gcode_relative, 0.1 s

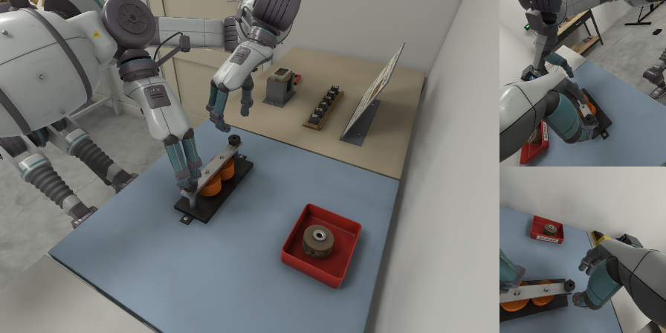R 697 -100 996, -1 -1 -100, 85 -53 0, 55, tips 21 20 153, 34 95 155, 9 96 155. L 699 99 998, -1 1 -100, 20 98 0, 55, tips 21 -20 153, 34 -96 155, 9 -96 154. Base. Camera 1019 -399 1373, -36 65 -67, 87 49 0

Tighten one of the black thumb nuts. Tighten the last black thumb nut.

T1 G91 G1 X-10.0 Y-14.7 Z13.3 A0.2 B0.0 C2.8 S68.1
T1 M100 (thumb) 0.0 -2.3 0.0
T1 M100 (index) 0.0 2.0 0.0
T1 M100 (middle) 0.0 2.4 0.0
T2 G91 G1 X-9.5 Y14.5 Z13.6 A0.1 B0.1 C4.5 S68.6
T2 M100 (thumb) 0.0 1.9 0.0
T2 M100 (index) 0.0 -1.9 0.0
T2 M100 (middle) 0.0 -1.7 0.0
